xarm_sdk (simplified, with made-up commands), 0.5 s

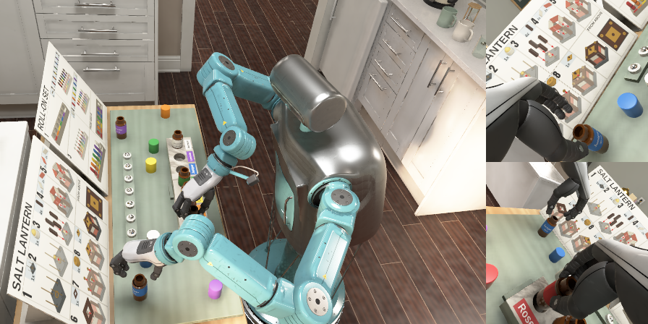R 487 166 114, 6 2 -100, 94 34 6, 27, tips 15 26 124, 21 67 125, 4 68 125. L 633 318 111, 6 -3 -100, -94 35 -7, 50, tips 15 -14 124, 21 -80 126, 4 -79 125. Base. Camera 641 880 996, -25 -69 -68, -97 22 13
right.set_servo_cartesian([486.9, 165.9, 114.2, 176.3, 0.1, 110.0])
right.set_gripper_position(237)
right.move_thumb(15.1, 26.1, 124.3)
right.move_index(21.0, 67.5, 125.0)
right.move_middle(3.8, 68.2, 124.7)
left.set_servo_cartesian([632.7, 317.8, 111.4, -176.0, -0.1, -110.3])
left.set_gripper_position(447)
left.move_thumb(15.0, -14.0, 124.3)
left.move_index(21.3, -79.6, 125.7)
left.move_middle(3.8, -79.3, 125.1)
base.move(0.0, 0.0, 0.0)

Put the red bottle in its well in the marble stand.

right.set_servo_cartesian([485.3, 165.9, 107.3, 176.3, 0.0, 110.1])
right.set_gripper_position(108)
right.move_thumb(16.2, 41.0, 120.4)
right.move_index(20.5, 58.0, 122.4)
right.move_middle(4.0, 63.7, 123.1)
left.set_servo_cartesian([632.2, 317.8, 112.1, -176.0, -0.1, -110.3])
left.move_thumb(15.1, -14.1, 124.4)
left.move_index(21.2, -80.2, 125.6)
left.move_middle(3.8, -79.4, 125.1)
base.move(-0.1, -0.1, 0.0)
